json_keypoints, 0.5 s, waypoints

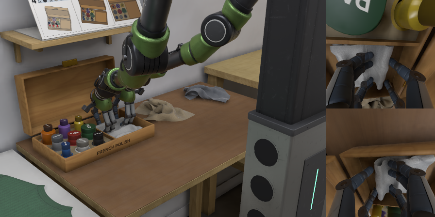R 648 -9 855, 13 13 -98, -99 -7 -14, 32, tips 0 -25 146, 12 24 147, -12 24 146. L 640 74 854, 15 -11 -98, 99 7 14, 32, tips 0 25 146, 12 -24 147, -12 -24 147. Base. Camera -592 813 1527, 71 -59 -39, -64 -77 1
{"right": {"points": [632.6, -24.8, 973.1, 673.7, -7.3, 858.8, 622.5, -11.0, 851.6], "thumb": [0.0, -25.1, 145.6], "index": [11.5, 24.1, 146.6], "middle": [-11.5, 23.6, 146.4]}, "left": {"points": [623.0, 87.3, 972.1, 666.2, 75.4, 857.8, 614.7, 71.8, 850.6], "thumb": [0.0, 25.4, 145.6], "index": [11.5, -23.8, 146.9], "middle": [-11.5, -23.8, 146.7]}, "base": [0.0, 0.0, 0.000]}

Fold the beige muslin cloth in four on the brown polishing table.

{"right": {"points": [615.6, -26.4, 1034.6, 663.8, -8.6, 923.0, 611.7, -12.3, 912.6], "thumb": [0.0, -25.5, 145.6], "index": [11.5, 24.8, 146.6], "middle": [-11.5, 24.4, 146.6]}, "left": {"points": [606.7, 86.6, 1034.0, 656.8, 75.2, 922.4, 605.0, 71.4, 912.1], "thumb": [0.0, 25.9, 145.7], "index": [11.5, -24.3, 146.9], "middle": [-11.5, -24.4, 146.7]}, "base": [0.0, -0.1, 0.000]}
